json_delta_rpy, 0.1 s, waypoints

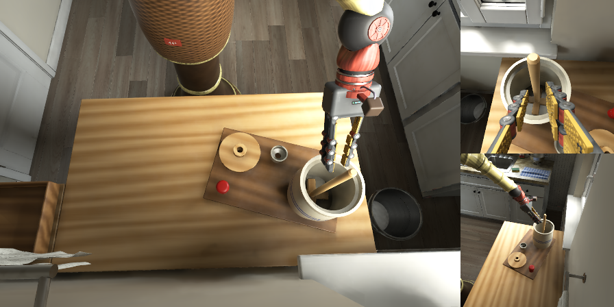R 606 527 272, 58 16 -80, 28 -96 1, 30. Camera 815 314 828, -31 -6 -95, -16 99 -1

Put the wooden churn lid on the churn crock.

{"arm": {"position": {"x": -21.9, "y": -17.3, "z": -3.7}, "rotation": {"roll": 0.5, "pitch": 0.0, "yaw": -0.5}, "grip": 0.53}}
